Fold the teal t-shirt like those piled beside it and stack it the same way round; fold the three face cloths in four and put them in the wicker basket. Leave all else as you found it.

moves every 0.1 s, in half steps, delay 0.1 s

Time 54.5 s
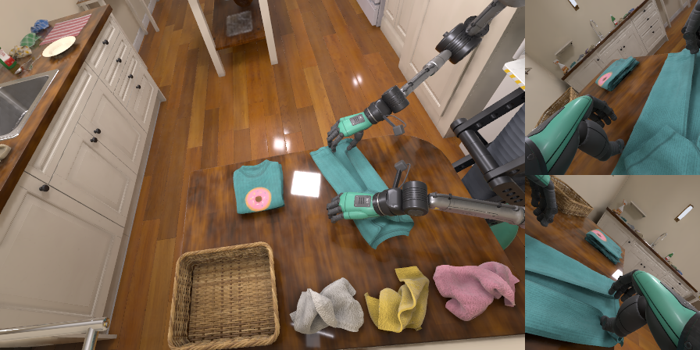C555 R535688391473596497405473488042t515518625i521575626m504575626r487575622l472578610e634649453 L525686330477597507594524474037t515479624i521428625m504427626r487427622l472425609e640648299

R496484501 L494484499
R496482501 L495484497
R498482500 L495484497
R498486500 L497484496
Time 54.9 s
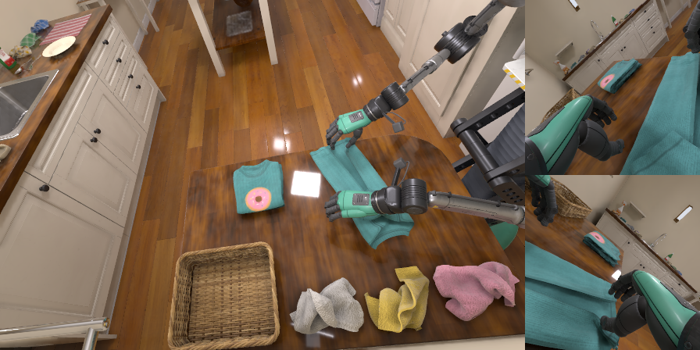C555 R534685391473596497405472488042t515518625i521575626m504575626r487575622l472578610e633649454 L524683329477597507594524474037t515479624i521428625m504427626r487427622l472425609e639648299

R498486500 L498486498
R500486500 L498488498
R500488502 L498488500
hold
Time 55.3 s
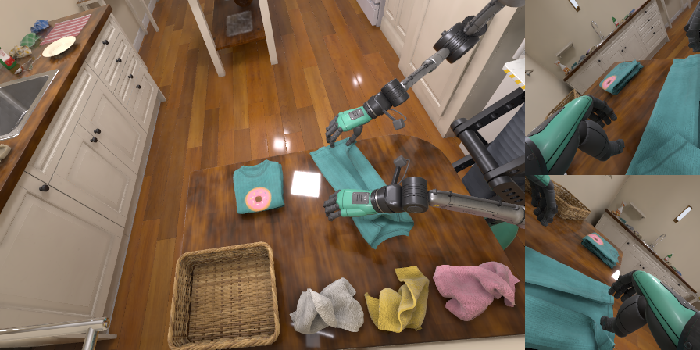C555 R534682391473596496405472488042t515518625i521575626m504575626r487575622l472578610e632648454 L523680329477597507594524474037t515479624i521428625m504427626r487427622l472425609e638647298

R500498500
hold
hold
R505498503500496500500 L506500501500496498500t500501500i500499500m500499500r500498500l500498500
R509498506500494498500 L513500502499492496500t500502500i500497500m500497500r500497500l500497500
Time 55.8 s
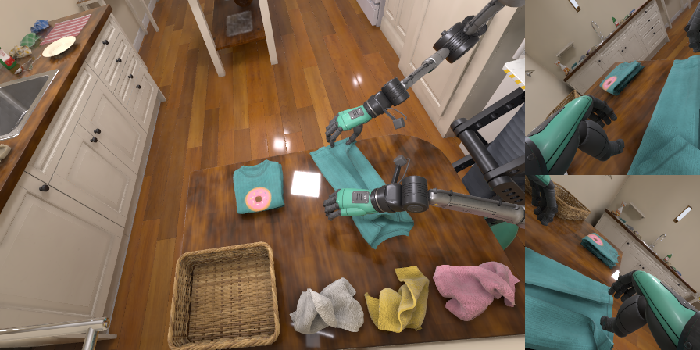C555 R534681391473596496405472487042t515518625i521575626m504575626r487575622l472578610e632648454 L523679329477597507594524475037t515479624i521428625m504427626r487427622l472425609e638647298

R514498510500494498500 L519498502497488494500t500503500r500496500l500497500
R518498511500492498500 L521498504497484493500r500498500
R521498512500490498500 L525500501498482490500t500504500i500496500m500496500r500496500l500496500
R519498513500490498500 L525500503498480490500t500502500i500498500m500498500r500498500l500498500
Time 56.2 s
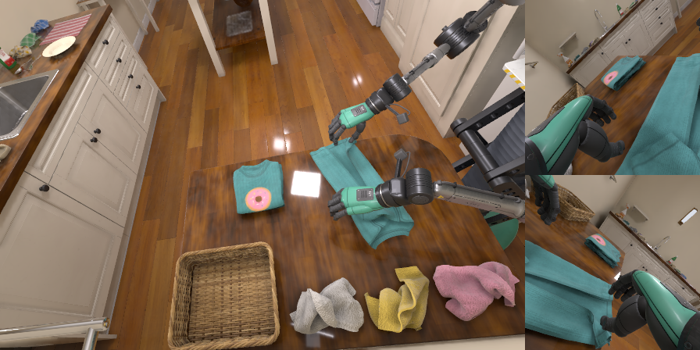C555 R537681393474596495405474482042t515518625i521575626m504575626r487575622l472578610e634647458 L527679329481598503597519484042t515482624i521425625m504424626r487424622l472422609e640649301

R519498513500490498500 L527502503498480490500t500506500i500495500m500495500r500495500l500495500
R520498510500490498500 L529502503498480490500t500502500i500498500m500499500r500498500l500499500
R520498510502492498500 L531502502500478490500t500507500i500493500m500494500r500494500l501496500
R518498509502494498500 L531504504500478490500t500502500i500498500m500498500r500499500l500499500e514504508
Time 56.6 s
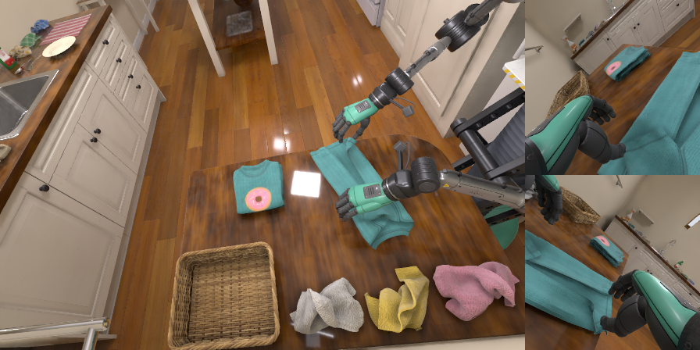C555 R541681395476597493406475475042t515518625i521575626m504575626r487575622l472578610e636645464 L534680330488599500599512498051t515486624i521420625m504420626r487420622l472418610e643651305

R518500507500496498500 L531504504500480492500t500507500i500494500m500493500r500494500l500493500e511502502
R515500503 L531504502498480492500t500502500i500499500m500498500r500498500l500497500e510502498
R513504502500498500500 L529506503500480492500t500507500i500493500m500493500r500493500l500494499e511504504
R511508502 L527506503500482492500t500502500i500498500m500498500r500498500l500499500e510504508
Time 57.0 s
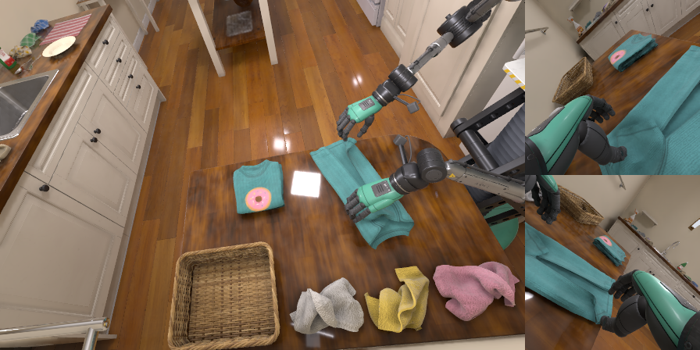C555 R545681397477597492407476473042t515518625i521575626m504575626r487575622l472578610e638644467 L540681330494600499599507514061t515491625i521416625m504415626r487415622l473413610e646652306

R511514502 L527512503501482494500t500507500i500493500m500494500r500493500l499493498e510502500
R510518500 L525516503501484494500t500502500i500498500m500498500r500498500l500497499e508500488
R508520500 L523522502501486496500t500505500i500495500m500495500r500495500l500496498e509500494
R506520499 L519526502501488496500e513502504
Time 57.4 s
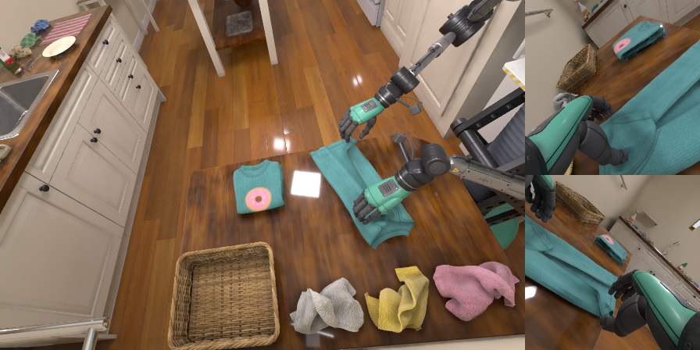C555 R547684397477597493407476472042t515518625i521575626m504575626r487575622l472578610e640644468 L546684331498600499596502526072t515496625i521410625m504410626r487409622l472408608e648652306

R504518501 L517526503499490496500t500503500i500497500r500497500l500497499
R502514502 L513522504500492498500
R502508500 L507512503
hold
